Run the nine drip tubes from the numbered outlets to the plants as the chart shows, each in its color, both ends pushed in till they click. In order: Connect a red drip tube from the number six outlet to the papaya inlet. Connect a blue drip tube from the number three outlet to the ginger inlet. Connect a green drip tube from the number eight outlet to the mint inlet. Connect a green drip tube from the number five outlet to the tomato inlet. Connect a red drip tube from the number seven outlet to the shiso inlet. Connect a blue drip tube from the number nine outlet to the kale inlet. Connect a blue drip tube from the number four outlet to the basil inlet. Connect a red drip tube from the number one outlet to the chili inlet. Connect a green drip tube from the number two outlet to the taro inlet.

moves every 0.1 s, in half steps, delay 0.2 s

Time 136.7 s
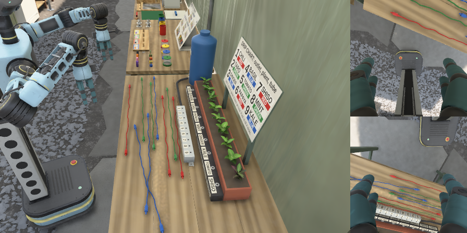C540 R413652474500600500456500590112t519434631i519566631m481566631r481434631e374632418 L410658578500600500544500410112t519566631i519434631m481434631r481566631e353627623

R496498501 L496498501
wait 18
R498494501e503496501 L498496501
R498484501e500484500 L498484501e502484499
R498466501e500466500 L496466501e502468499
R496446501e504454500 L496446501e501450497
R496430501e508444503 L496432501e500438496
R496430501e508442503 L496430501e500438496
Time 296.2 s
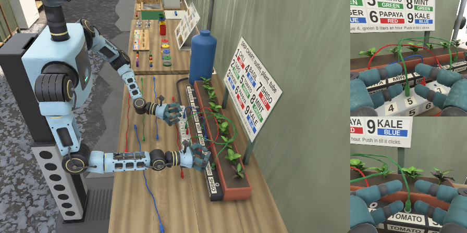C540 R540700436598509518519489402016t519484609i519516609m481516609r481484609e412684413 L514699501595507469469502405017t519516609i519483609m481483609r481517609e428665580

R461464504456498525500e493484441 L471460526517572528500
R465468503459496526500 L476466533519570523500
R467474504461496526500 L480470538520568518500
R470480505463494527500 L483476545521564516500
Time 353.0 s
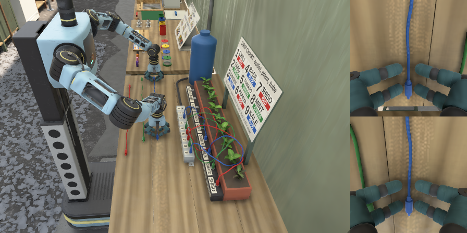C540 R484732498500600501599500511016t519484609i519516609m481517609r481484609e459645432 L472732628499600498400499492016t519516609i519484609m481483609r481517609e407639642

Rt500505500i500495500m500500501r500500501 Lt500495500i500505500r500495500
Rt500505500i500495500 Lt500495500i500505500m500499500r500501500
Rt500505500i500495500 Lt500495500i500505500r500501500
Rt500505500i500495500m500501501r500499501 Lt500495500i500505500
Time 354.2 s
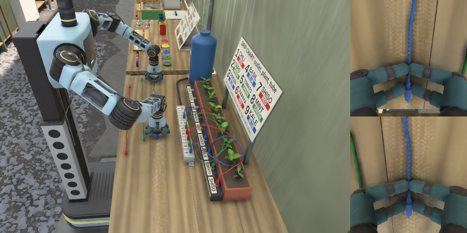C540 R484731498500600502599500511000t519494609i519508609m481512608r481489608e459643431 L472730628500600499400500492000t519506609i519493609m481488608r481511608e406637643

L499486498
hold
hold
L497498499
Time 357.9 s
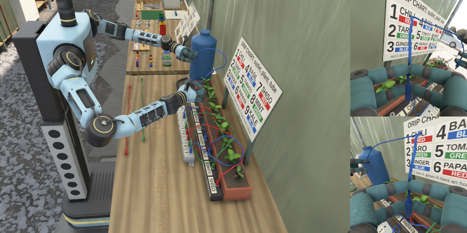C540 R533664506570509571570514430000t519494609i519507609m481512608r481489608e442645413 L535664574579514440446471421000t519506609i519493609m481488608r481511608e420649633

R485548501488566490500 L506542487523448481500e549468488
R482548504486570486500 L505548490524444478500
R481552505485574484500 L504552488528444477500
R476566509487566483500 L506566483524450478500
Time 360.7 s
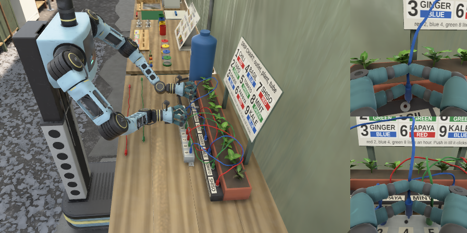C540 R523706510600499508508498400000t519494609i519507609m481512608r481489608e443669443 L540706566600500493493500400000t519506609i519493609m481488608r481511608e435662608

R494506507 L495504510
R494508507501502502500 L495506510501500497500
R495508504 L496506506
R498506501 L496506501
R498506501500500500500 L497506499
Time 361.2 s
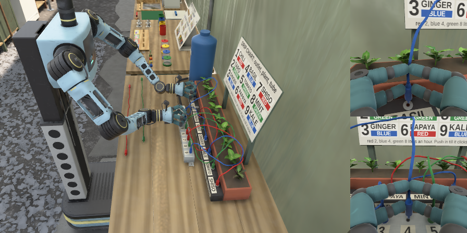C540 R523707511600499508508498400000t519494609i519507609m481512608r481489608e443670444 L539707567600499493493501400000t519506609i519493609m481488608r481511608e434662608

R500508500 L497508499
R500510500 L500510500
R500512500 L500512500
R500512500 L500512500
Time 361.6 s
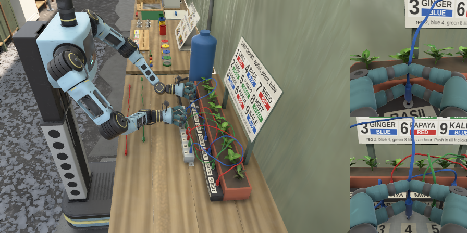C540 R523708511600500508508498400000t519494609i519507609m481512608r481489608e443670445 L539708567600499493493501400000t519506609i519493609m481488608r481511608e434663607

L497508499
hold
hold
hold
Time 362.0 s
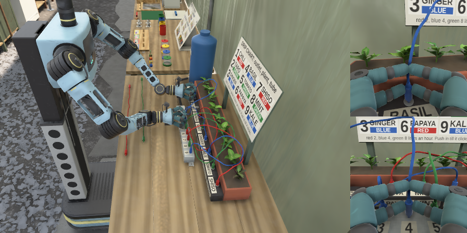C540 R523710511600499508508498400000t519494609i519507609m481512608r481489609e442671446 L540709567600499493493501400000t519506609i519493609m481488608r481511608e435663606

Rt500506496i500490493m500490494r500510494 L500504500t500494495i500509493m500509494r500491494
R497504499t500509492i500486488m500485489r500514489 Lt500490492i500514488m500514489r500486489
Rt500510491i500484486m500483487r500516487 L499504498t500489491i500516486m500516487r500484487
R497508499t500510491i500484485r500516486 L497506499
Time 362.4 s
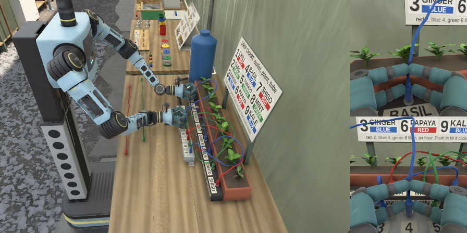C540 R523710511600500508508498400000t519495608i519507609m481511608r481489609e443671446 L540710567600499493493501400000t519506609i519493608m481489608r481511608e435664605

R500510500 L498510501r500484487
R500514500 L498514501
R500516500 L500516500
R499518498 L500518500
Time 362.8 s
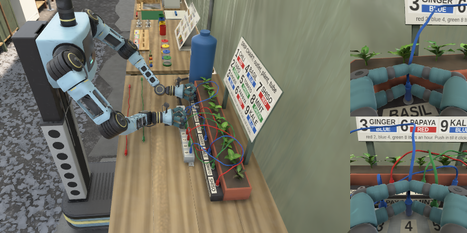C540 R523711511600499508508498400000t519495608i519506608m481511608r481489608e442671447 L539710567600499493493501400000t519506609i519494608m481489608r481510608e435664605

L500518500
hold
R497508499 L498510501
hold
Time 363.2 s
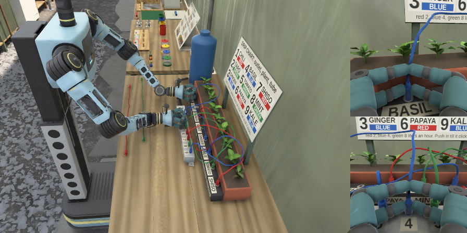C540 R523712511600499508508498400000t519495608i519506608m481511608r481489608e442671448 L539711567600499493493501400000t519506609i519494608m481489608r481510608e435664603

Lt500489491
hold
hold
hold
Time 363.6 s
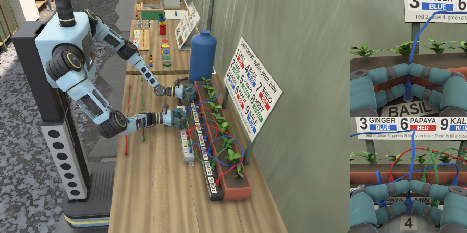C540 R523712511600499508508498400000t519495608i519506608m481511608r481489608e442671448 L539711567600499493493501400000t519506609i519494608m481489608r481510608e435664603

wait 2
L498508501
R500502500 L498502501
R500496500 L498496501m500516487
hold
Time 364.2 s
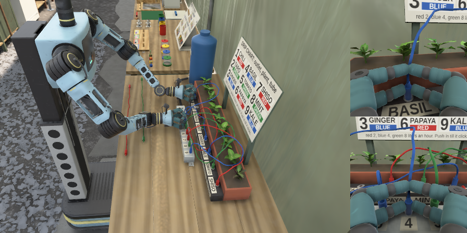C540 R523712511600499508508498400000t519495608i519506608m481511608r481489608e442671448 L539711567600499493493501400000t519506609i519494608m481489608r481510608e435664604

R497496499 L498496501
R497496499
hold
hold
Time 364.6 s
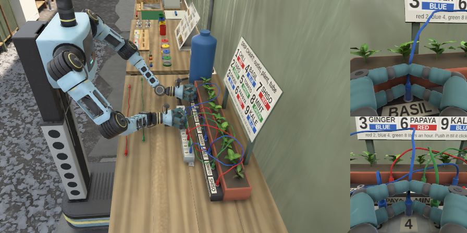C540 R523712511600500508508498400000t519495608i519506608m481511608r481489608e442671447 L540711567600500493493501400000t519506609i519494608m481489608r481510608e434664605

Rt500508493i500487488m500486488r500515488 Lt500491492i500514488m500514489r500486489
Rt500500497i500496494m500493494r500507494 Lt500499496i500505494m500507494r500494494
Rt500491500i500507499m500503499r500497499 Lt500508499i500493499m500497499r500503499
Rt500490501i500511501m500507501r500494501 Lt500510501i500489501m500494501r500507501
Rt500488503i500512502m500507501r500493501 Lt500511502i500488502m500493501r500507501
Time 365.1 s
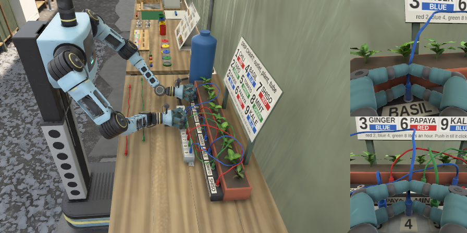C540 R523712511600500508508498400000t519494607i519506608m481511608r481488609e442671447 L540711567600499493493501400000t519507608i519493608m481488608r481511608e434664605

Rt500493502i500507502 Lt500506501
Rt500497500m500502500r500498500 Li500497501m500498501r500502501
hold
R491498499t500501500 L493498498r500499500
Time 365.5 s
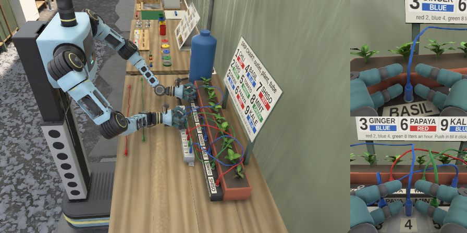C540 R523711511600499508508498400020t519482610i519518609m481518609r481482609e442671447 L539711567600499493493501400020t519518609i519482609m481482609r481518609e434664605

R480494499 L481494501
R471484496 L470482501
R465466498e498494473 L465466503e485486544
R464456496t500501499i500498499m500498499r500502499e501490468 L464454501t500499500i500502499m500502499r500498499
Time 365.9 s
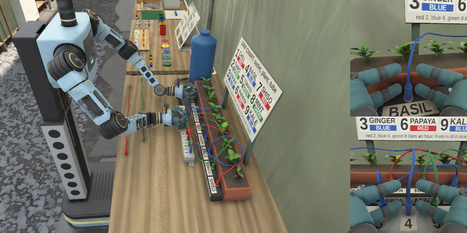C540 R522711511600500508508498400019t519482609i519518609m481518609r481482609e441671445 L538711567600499493493501400020t519518609i519482609m481482609r481518609e433664607

R464452496t500503498i500495497m500496498r500505498 L464450501t500497498i500505497m500505497r500495497
R463452493499498498500t500501500i500498499m500499500r500501500 L463452499501506504500t500499499i500502499m500502499r500498499
R460454491499492498500i500500501m500500501 L461454498502516512500t500500501i500500501m500500501r500501501
R456454487497486499500i500502501 L456456497506532521500
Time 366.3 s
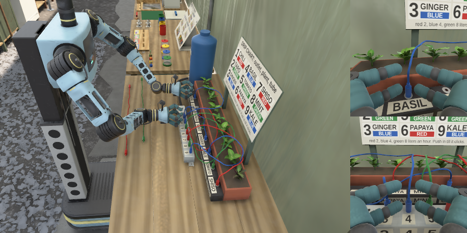C540 R517705510600500508508498400015t519484608i519515608m481516608r481484608e441670440 L533704567600500493493501400015t519516608i519485608m481485608r481515608e430661615

R453454484496478500500 L454456496508546531500t500500501
R451456478494474500500 L449458496508558538500
R450458474491470499500 L443460496509566541500
R449462468491468499500 L439464497509568540500
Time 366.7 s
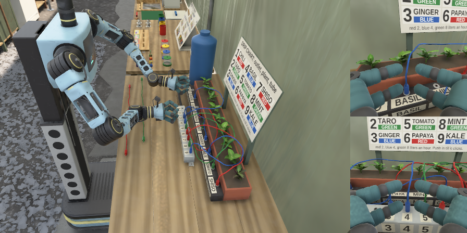C540 R510698508599500515515496401017t519484609i519517609m481516609r481484609e439666430 L527698567597511478478502402016t519517609i519484609m481484609r481516609e426652627

R449466466489468500500e482440419 L437468498507568536500
R448472460489468498500e478434420 L434474499506566534500
R446474454487466499500 L429480503506564532500
R437480440482462498500 L414484511507566529500
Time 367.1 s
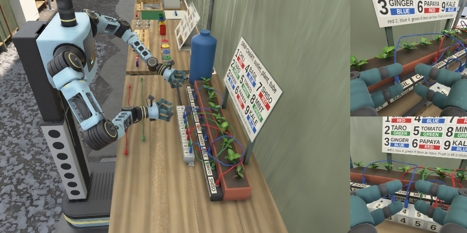C540 R502692504595502531531492405017t519484609i519517609m481517609r481483609e436658417 L518693565580531448446498416016t519517609i519484609m481484609r481517609e419642637

R424484424476456498500 L393486517505570526500
R410492404468450499500 L370490517505572519500
R400504388460448502500 L350498521509570514500
R394518378453450507500 L338512523515562507500
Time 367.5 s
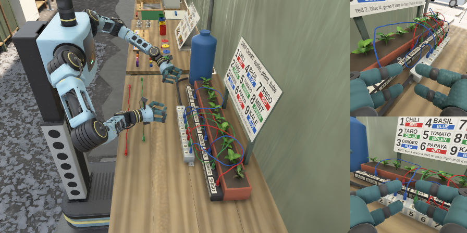C540 R493689495587506549549482415017t519484609i519517609m481517609r481483609e428643403 L504692566552544427422490438016t519517609i519484609m481484609r481517609e409643640

R391532376446452510500 L331524523524554502500
R396544379439458514500 L333538522534544500500
R400554384435462520500 L337548521544538498500
R410558393435468525500 L350554521553532499500
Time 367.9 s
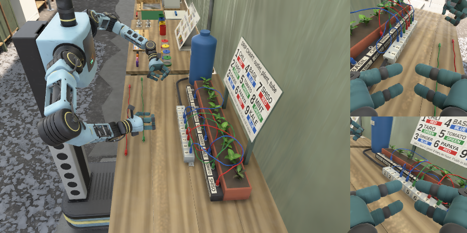C540 R476692478571522567570466437017t519484609i519517609m481517609r481483609e412622394 L479693569526552419407492465016t519517609i519484609m481484609r481517609e399635645

R422558406435472527500 L368554518556526500500
R434554420438476528500 L388552515554520501500
R445552433442478526500 L406548512552516502500
R453552443442480528500 L419548511550514502500
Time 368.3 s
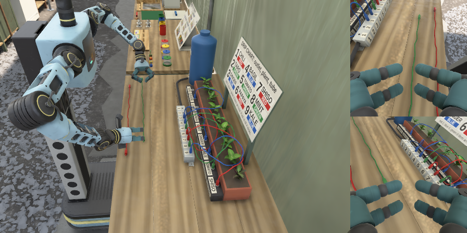C540 R463701462555552565583458463017t519484609i519517609m481517609r481483609e403609393 L456702572515572432402500479016t519517609i519484609m481484609r481517609e393624647

R459552449443482530500 L429548510551512504500
R463552454440482533500 L437550509553510505500
R467554459436482539500 L445552508556508507500
R472554466436482539500 L459552509556508507500
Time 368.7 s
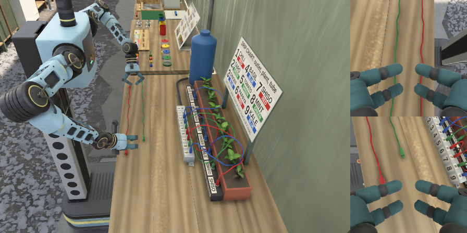C540 R455709453539577551592463484017t519484609i519517609m481517609r481483609e401605394 L443710574509588453401503487016t519517609i519484609m481484609r481517609e392625647

R479552472438484540500 L469550509553506505500
R487546477443486536500 L481544507547506506500
R494538485453488533500 L489536504541504506500
R496530491461490527500 L495530504532502505500
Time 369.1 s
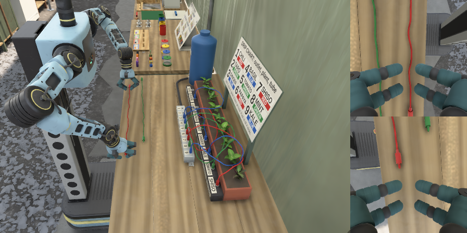C540 R450718447518595525598481503017t519484609i519517609m481517609r481483609e407613393 L437718576504598479400503492016t519517609i519484609m481484609r481517609e395636645

R499522496470492522500 L497522503526502505500e526548479
R497516499479494517500 L496516501
L498508501
L498504501504500500500
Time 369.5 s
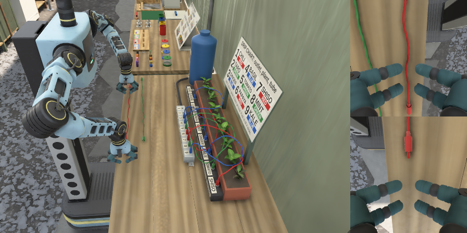C540 R449723445503600506599496511017t519484609i519517609m481517609r481483609e414621394 L436723577501600495400501494016t519517609i519484609m481484609r481517609e399644642

R498500501
hold
hold
hold
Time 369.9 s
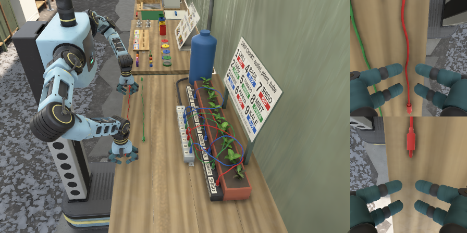C540 R449724445500600502599500512017t519484609i519517609m481517609r481483609e415623394 L436724577501600498400500494016t519517609i519484609m481484609r481517609e399645641

hold
L498500501
L498502501
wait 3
B500502500
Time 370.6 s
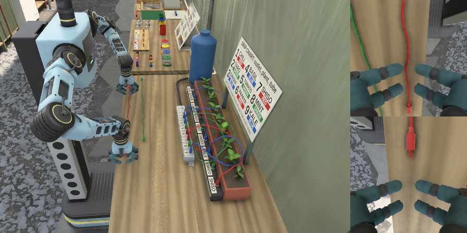C540 R449724445500600502599500512017t519484609i519517609m481517609r481483609e415623394 L436724577501600498400500494016t519517609i519484609m481484609r481517609e399645641

B500510500
B500524500
B501539499
L496502512 B501548499
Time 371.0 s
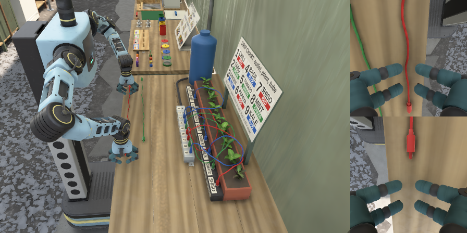C540 R449725448500600503599500512017t519484609i519517609m481517609r481483609e414623398 L436724580500600499400500494016t519517609i519484609m481484609r481517609e399645645

B501549500
B500540500
B500524500
hold
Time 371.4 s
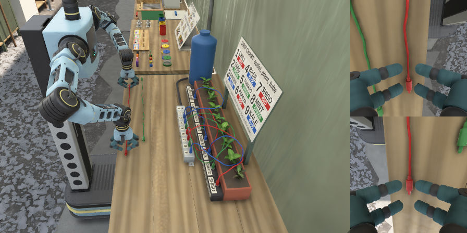C540 R448723469500600501599500512017t519484609i519517609m481517609r481483609e413623417 L434724602501600498400500494016t519517609i519484609m481484609r481517609e398645664

hold
hold
hold
hold
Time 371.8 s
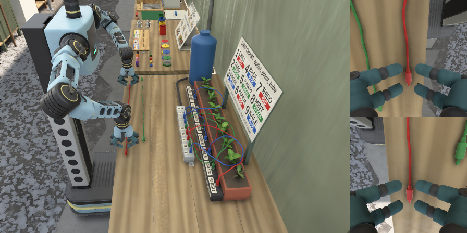C540 R447724469500600502599500512017t519484609i519517609m481517609r481483609e412623419 L434724601501600499400500494016t519517609i519484609m481484609r481517609e398645666

hold
hold
hold
hold
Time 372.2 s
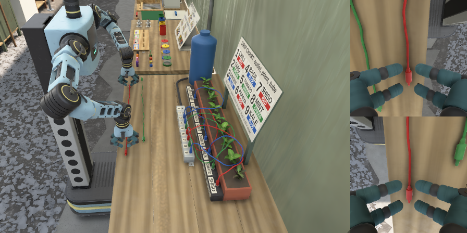C540 R447724470500600502599500512017t519484609i519517609m481517609r481483609e413623419 L434724602501600498400500494016t519517609i519484609m481484609r481517609e398645666

hold
hold
hold
R498520505 L499520496500496500500
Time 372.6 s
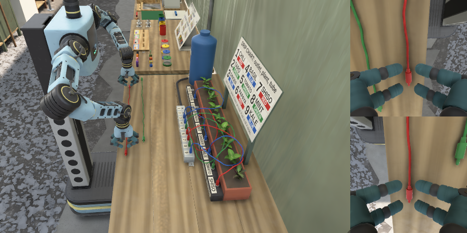C540 R447724470500600502599500512017t519484609i519517609m481517609r481483609e413623419 L434724602500600498400500494016t519517609i519484609m481484609r481517609e398645666

R498540505500502500500 L499540492500492500500
R498552505 L498550490
R500548504 L500548494500494500500
R499534503 L499534498
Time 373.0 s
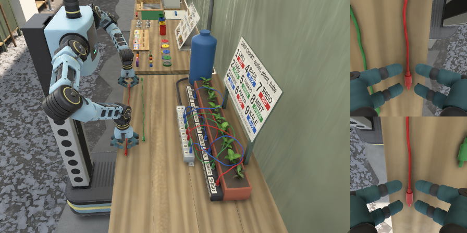C540 R447729470500600502599500511017t519484609i519517609m481517609r481483609e414626419 L434729601500600498400500492016t519517609i519484609m481484609r481517609e398648664

R499522503t500505500i500495500m500495500r500505500 L498524501t500495500i500505500m500505500r500495500
L498512501
R498506501t500505500i500495500m500495500 L498508501t500495500i500505500m500505500r500495500
Rt500505500i500495500m500500501r500500501 Lt500495500i500505500m500500501r500500501
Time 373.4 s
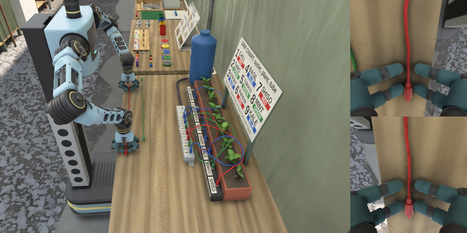C540 R448733471500600502599500511010t519487609i519514609m481513609r481486609e416629420 L434733601500600498400500490010t519513609i519487609m481487609r481514609e398650663

Rt500505500i500495500 Lt500495500i500505500m500499500r500501500
R498506501500500500500t500505500i500495500 Lt500495500i500505500
Rt500505500i500495500 Lt500495500i500505500
Rt500505500i500495500 Lt500497500i500503500
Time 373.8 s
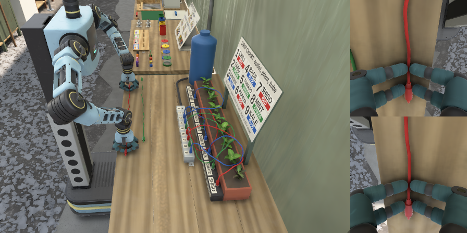C540 R447733471500600502599500511000t519492609i519509609m481513608r481487608e416629420 L434733601500600498400500490000t519508609i519492609m481487608r481513608e398650663

R498504501t500501499i500498499m500499500r500501500 L500504500t500498498i500503498m500503499r500497499
R500498500t500503497i500495496m500495497r500505497 L500498500t500496497i500507496m500507497r500493497
R500486500t500505496i500492494m500492495r500508495 L500486500t500495496i500509494m500509495r500491495
R498466501t500506496i500491494m500491495r500509495 L498464501
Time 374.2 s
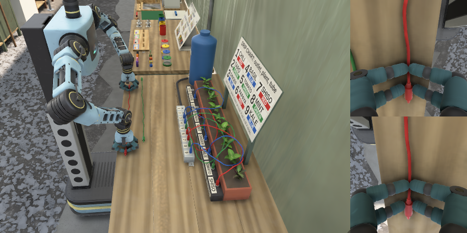C540 R447733471500600502599500511000t519494609i519508609m481513608r481487608e416629420 L434733601500600498400500490000t519507609i519492609m481488608r481513608e398650663

R498446501 L498446501
R496452500 L496452501
hold
hold
